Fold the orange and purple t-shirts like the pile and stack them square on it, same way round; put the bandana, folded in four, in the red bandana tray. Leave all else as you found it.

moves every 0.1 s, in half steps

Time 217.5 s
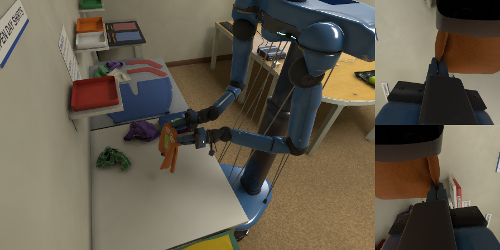C543 R484688451410503458497400499007e581684540 L492688426402503480503600501007e627683417

B478458499
B477457499
B477456499
B476455499
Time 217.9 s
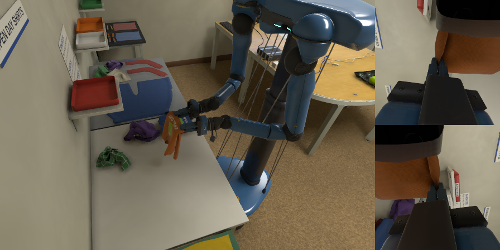C543 R488688473409503458497400499007e585684562 L496688448402503481503600501007e630683438

B476454499
B476454499
B476455499
B476456499
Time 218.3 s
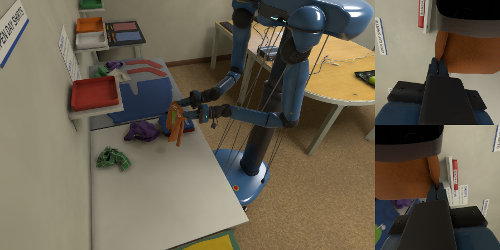C543 R491688496409503458497400499007e589684584 L499688471402503481503600501007e634683461

B477457499
B478459499
B479461499
B481464499
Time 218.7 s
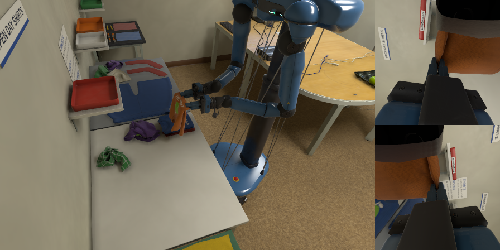C543 R495688517409503458497400499007e592684605 L502688492402503481503600501007e637683481

B483467499
B484470499
B486473499
B488477499
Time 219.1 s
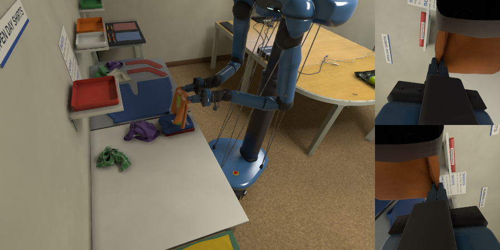C543 R497688531409503459497400499007e595684620 L505688507402503481503600501007e639683496

B490482500
B492486500
B495490500
B498495500
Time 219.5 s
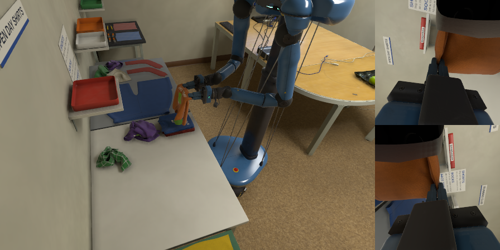C543 R498688538409503459497400499007e596684628 L506688513402503481503600501007e641683504

hold
hold
hold
hold
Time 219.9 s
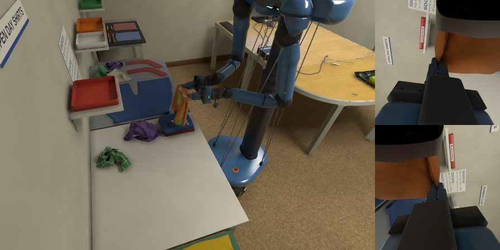C543 R498689537409503459497400499007e596684628 L505688512402503481503600501007e641683504

hold
hold
hold
hold
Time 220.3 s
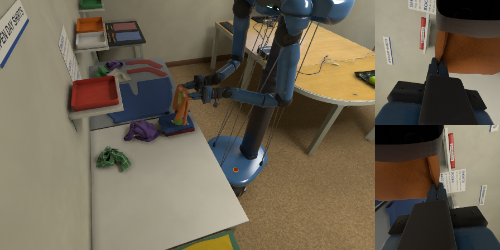C543 R498688538409503459497400499007e596684628 L506688513402503481503600501007e641683504

hold
hold
hold
hold
